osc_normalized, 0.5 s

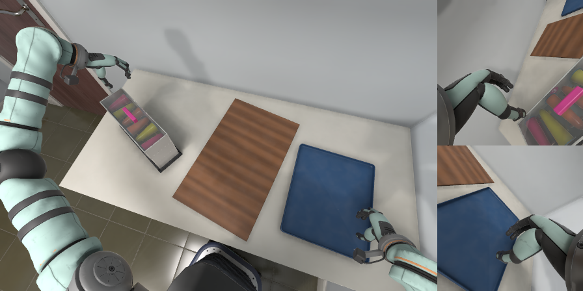R 508 -207 134, 0 0 -100, 98 21 0, 38, tips 13 14 105, 18 64 105, 3 65 106. L 477 627 280, 1 2 -100, -96 29 -1, 50, tips 12 -8 105, 18 -70 105, 4 -71 106. Base. Camera 277 84 760, 33 27 -91, 55 -84 -5

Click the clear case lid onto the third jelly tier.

[0.002, 0.001, -0.001, 0.000, 0.000, 0.000, 0.05, 0.000, 0.000, 0.000, 0.000, 0.000, 0.000, 0.000, 0.000, 0.000, 0.117, 0.098, 0.055, 0.000, 0.000, 0.000, -0.24, 0.000, 0.000, 0.000, 0.000, 0.000, 0.000, 0.000, 0.000, 0.000, 0.000, 0.000, 0.000]
